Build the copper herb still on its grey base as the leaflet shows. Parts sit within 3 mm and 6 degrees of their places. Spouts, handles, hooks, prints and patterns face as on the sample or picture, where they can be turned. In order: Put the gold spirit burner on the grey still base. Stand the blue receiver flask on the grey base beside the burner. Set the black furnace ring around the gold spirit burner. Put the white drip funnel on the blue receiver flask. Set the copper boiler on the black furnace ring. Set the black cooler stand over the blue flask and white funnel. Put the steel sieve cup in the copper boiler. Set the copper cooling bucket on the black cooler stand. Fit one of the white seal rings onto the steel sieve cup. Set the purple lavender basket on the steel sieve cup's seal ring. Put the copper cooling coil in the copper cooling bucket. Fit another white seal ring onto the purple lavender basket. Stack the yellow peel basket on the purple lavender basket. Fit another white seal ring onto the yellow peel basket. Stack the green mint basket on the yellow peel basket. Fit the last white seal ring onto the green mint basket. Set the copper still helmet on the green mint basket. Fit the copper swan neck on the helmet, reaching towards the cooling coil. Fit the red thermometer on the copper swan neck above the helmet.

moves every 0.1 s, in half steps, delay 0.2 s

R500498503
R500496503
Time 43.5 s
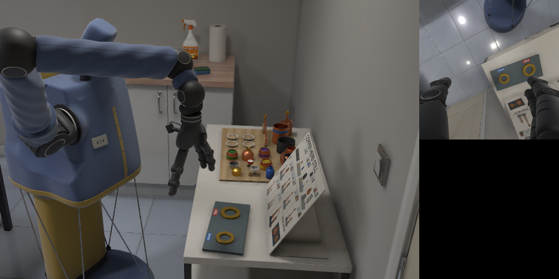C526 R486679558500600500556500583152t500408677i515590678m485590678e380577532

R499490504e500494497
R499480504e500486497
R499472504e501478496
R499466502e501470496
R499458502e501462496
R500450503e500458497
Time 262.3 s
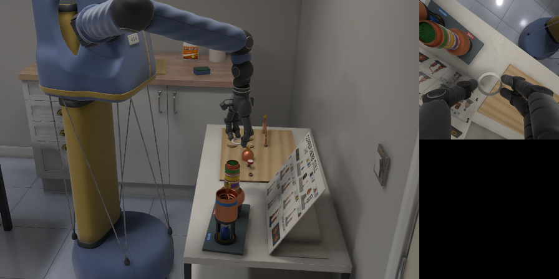C526 R527685637500600500460500592046t500465677i515534678m485534678e437561588

R478466398497508500500e439502478
R478476401e448508481
R482498418499504502500e464514484
R488518441e481518489
R492530469
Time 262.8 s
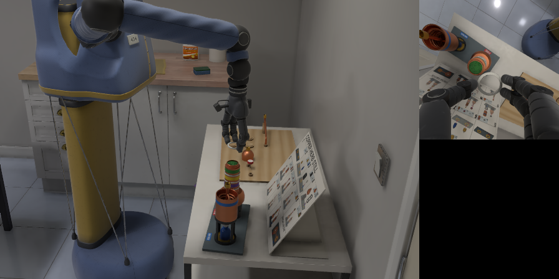C526 R522678609500600501466499594046t500465677i515534678m485534678e421561583

R497530492
R499522502
R497514503
R497504503
hold
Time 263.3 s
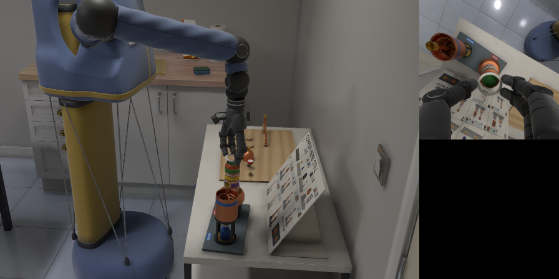C526 R521685603499600500467499594046t500465677i515534678m485534678e421565582

hold
hold
hold
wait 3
R497504503500500497500
R497512503500500494500
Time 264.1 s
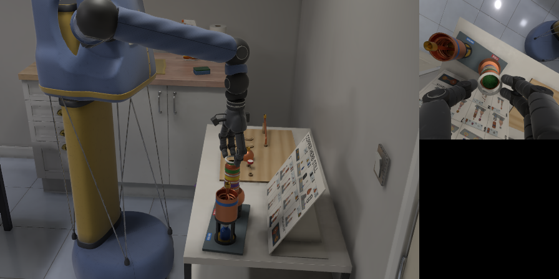C526 R520686603499600500467500594046t500465677i515534678m485534678e421565582

R497518503
R497520503
R500516503
R500510503
hold
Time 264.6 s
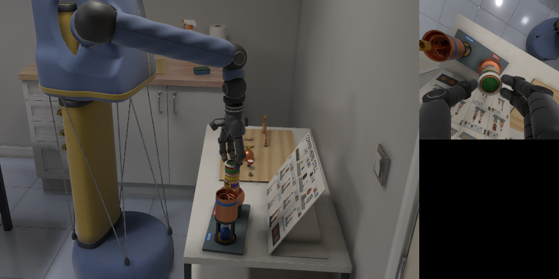C526 R520691603501600500467500594046t500465677i515534678m485534678e420568581

R497498503
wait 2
Rt500502500
Rt500501500i500499500m500499500
Rt500499500i500501500m500501500
Rt500498500i500503500m500503500
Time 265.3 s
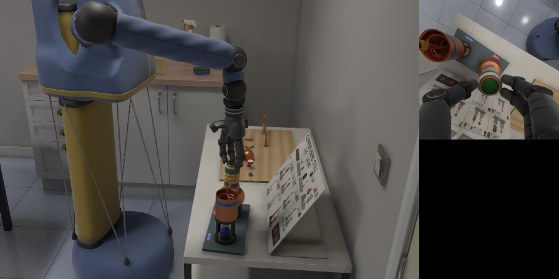C526 R520691603501600500467501594048t500464677i515535678m485535678e420568581

Rt500497500i500504500m500504500
Rt500496500i500505500m500505500
Rt500494500i500506500m500506500
Rm500504500
hold
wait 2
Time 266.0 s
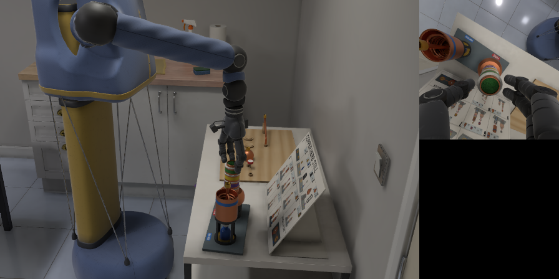C526 R520692603501600500467501594062t500457677i515542678m485542678e420569581

hold
R499486502
R499472504e497488503
R501452517e500478506
R505438534e508474509
R513452564500498500500e524478513
R520480592e548488518
